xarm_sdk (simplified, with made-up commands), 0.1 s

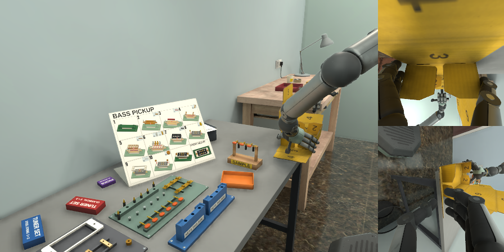R 463 -282 113, -2 79 -61, -2 61 79, 13, tips 0 -16 145, 23 15 146, 0 15 147, -23 15 146. L 458 103 36, 1 -78 -62, 100 -5 7, 126, tips 0 87 139, 23 -83 141, 0 -81 143, -23 -87 139. Base. Camera 179 1352 516, 56 -77 -31, -81 -58 -4
right.set_servo_cartesian([463.0, -282.2, 113.4, 127.5, 0.2, -178.1])
right.set_gripper_position(89)
right.move_thumb(0.0, -16.2, 144.6)
right.move_index(23.0, 15.2, 146.1)
right.move_middle(0.0, 14.7, 147.0)
right.move_ring(-23.0, 15.3, 146.2)
left.set_servo_cartesian([457.7, 103.0, 35.8, 173.4, 51.4, 82.0])
left.set_gripper_position(850)
left.move_thumb(0.0, 86.6, 138.6)
left.move_index(23.0, -82.9, 141.1)
left.move_middle(0.0, -80.5, 142.9)
left.move_ring(-23.0, -86.7, 139.2)
base.move(0.0, 0.0, 0.0)

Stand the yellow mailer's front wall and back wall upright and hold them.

right.set_servo_cartesian([474.9, -288.0, 76.0, 122.4, 0.2, -177.1])
right.set_gripper_position(126)
right.move_thumb(0.0, -20.7, 144.6)
right.move_index(23.0, 18.6, 146.1)
right.move_middle(0.0, 18.6, 146.0)
right.move_ring(-23.0, 18.8, 146.2)
left.set_servo_cartesian([457.9, 102.8, 35.7, 173.5, 51.5, 82.1])
left.move_thumb(0.0, 84.5, 139.0)
left.move_index(23.0, -82.9, 141.7)
left.move_middle(0.0, -80.7, 142.8)
left.move_ring(-23.0, -83.6, 140.9)
base.move(0.1, 0.0, 0.0)
